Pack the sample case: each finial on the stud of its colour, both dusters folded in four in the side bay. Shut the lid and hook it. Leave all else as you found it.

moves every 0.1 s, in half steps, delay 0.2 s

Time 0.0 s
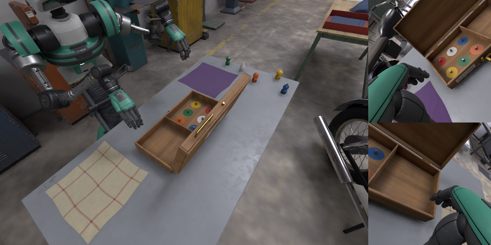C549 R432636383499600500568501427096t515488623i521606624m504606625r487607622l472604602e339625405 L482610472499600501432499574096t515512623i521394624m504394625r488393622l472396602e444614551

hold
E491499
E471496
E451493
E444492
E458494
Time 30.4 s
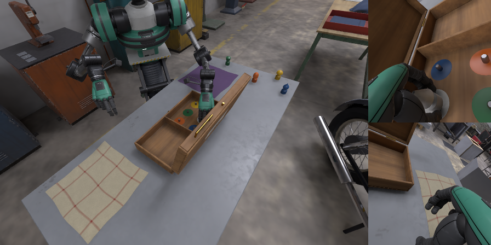C549 R408633395503600492533491406051t515514624i524580625m506580625r490540566l478539560e339626468 L513664404499600491512509599035t515480624i524430626m506430625r490457557l478459552e521637513

L501496502t500507500i500497500m500497500
L501478502t500509500i500496500m500496500r500499503l500500502
L502452499t500505501i500496500r500500502l500500502
L502428499498496501500t500498501
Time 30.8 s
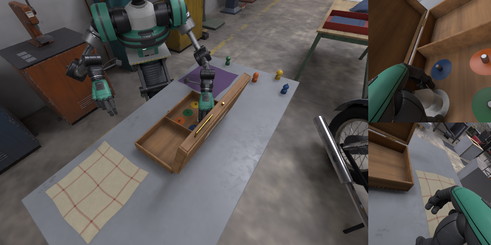C549 R408633395503600492533491406051t515514624i524580625m506580625r490540566l478539560e339626468 L513664404499600492512508599050t515489624i524423626m506423625r490459563l479460557e521637513

L503418508500492500500t500494500m500499500r500501501
L512422536500484500500r500501501
L525432566500480500500
L542456589501478502500
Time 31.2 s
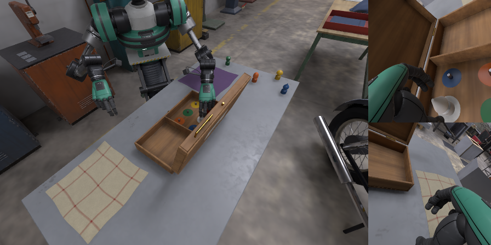C549 R408633395503600492533491406051t515514624i524580625m506580625r490540566l478539560e339626468 L513649405500600491508509599053t515488624i524420626m506420625r490460565l478460559e523634511

L557474595501476502500
L568488594503476500500l500501501
L576492588502478499500
L583498580500478500500e517502575
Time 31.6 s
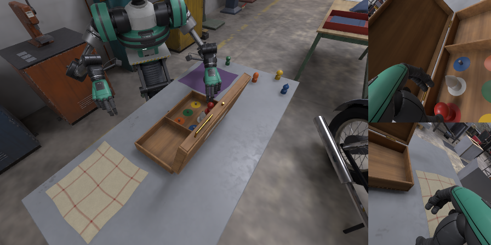C549 R408633395503600492534491406051t515514624i524580625m506580625r490540566l478539560e339626468 L523641423500600491491509599051t515486624i524420626m506420625r490460566l479460559e529636522

L590500573501476502500
L597502565503476500500
L600502560502476499500
L604504552502476499500
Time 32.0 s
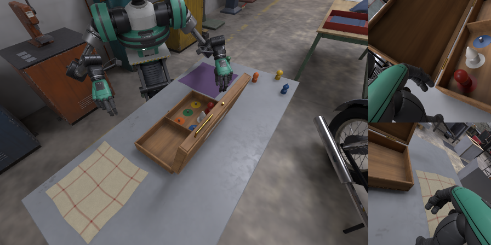C549 R408633395503600492534491406051t515514624i524580625m506580625r490540566l478539560e339626468 L540640439502600491475509596051t515486624i524420626m506420625r490460566l478461560e533636538

L607504545502476499500
L609502538500478500500
L611504534500478500500
L613504527502476499500
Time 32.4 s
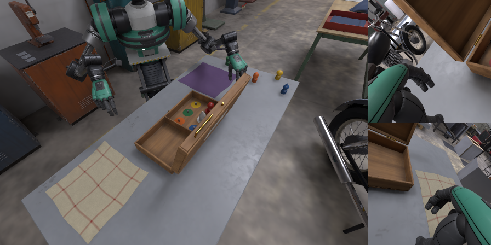C549 R408632395503600492533491406051t515514624i524580625m506580625r490540566l478539560e339626468 L562641450503600492459509591051t515486624i524420626m506420625r490460566l478461560e535634548

L612504523502476499500
L613502517499476498500
L615504513499476498500
L616504508500476497500
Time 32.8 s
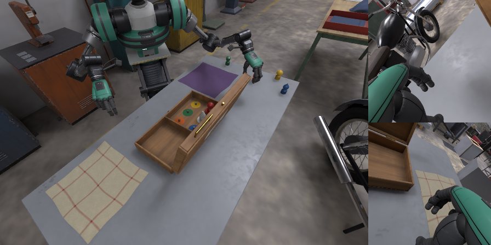C549 R408633395503600492533491406051t515514624i524580625m506580625r490540566l478539560e339626468 L585642455504600493445508583051t515486624i524420626m506420625r490460566l478461560e538631548

L615504506500476497500
L614504502500476497500
L614502499499476498500
L611502494499476498500
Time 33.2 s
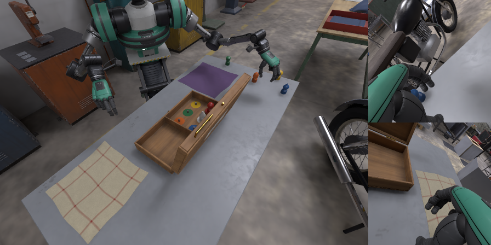C549 R408633395503600492533491406051t515514624i524580625m506580625r490540566l478539560e339626468 L609643457505600494431508572051t515486624i524420626m506420625r490460566l478461560e543626543

L605502493500476497500
L594502492500476497500
L576502491500478497500
L542500493500486497500
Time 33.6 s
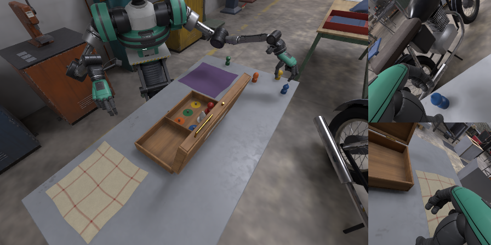C549 R408633395503600492533491406051t515514624i524580625m506580625r490540566l478539560e339626468 L632644456506600495420508560051t515486624i524420626m506420625r490460566l478461560e548616530

hold
hold
hold
L499536496
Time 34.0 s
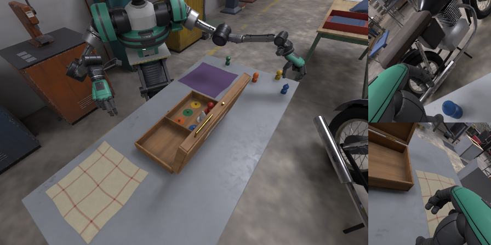C549 R408633395503600492534491406051t515514624i524580625m506580625r490540566l478539560e339626468 L640644455507600496415508553051t515486624i524420626m506420625r490460566l478461560e550608522

L498572491
L498588494
L500580497
L500564500
